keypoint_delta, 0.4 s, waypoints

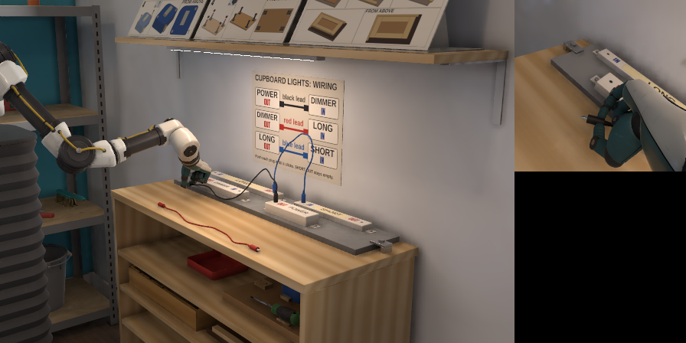R -222 537 1992, -24 95 22, 51 -7 86, 2, tips 17 34 106, 19 56 108, 6 45 63, -10 43 56, -22 42 51. Base. Camera 568, 0 24 97, 100 0 0

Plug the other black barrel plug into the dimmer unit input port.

R505480493566511482558510476t501507497i500493496m500500500r500500499l501500500 B500500500
